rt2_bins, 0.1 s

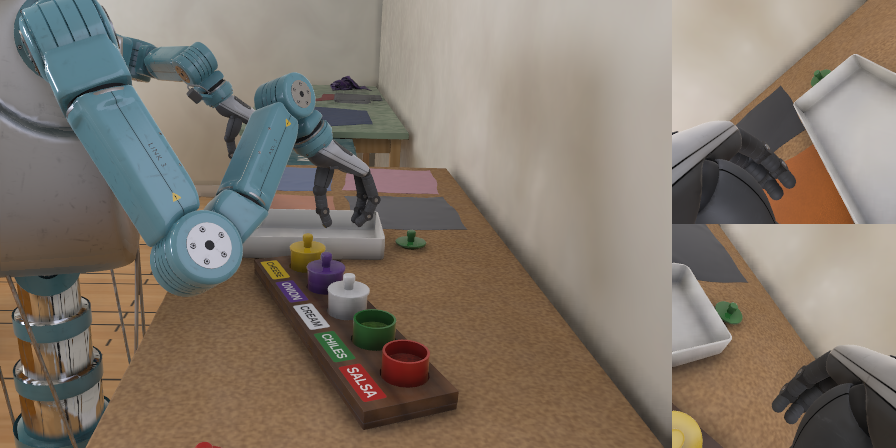R 441 -230 129, 0 0 -100, 100 -8 0, 36, tips 15 21 124, 21 72 126, 4 72 125. L 413 145 142, 0 0 -100, -96 29 0, 36, tips 15 -22 124, 21 -72 125, 4 -72 125. Base. Camera -26 -1120 458, 43 84 -32, 89 -45 3

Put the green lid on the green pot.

0 141 136 127 128 128 133 158 128 128 128 128 128 128 128 128 128 128 128 128 128 128 128 160 128 128 128 128 128 128 128 128 128 128 128 128
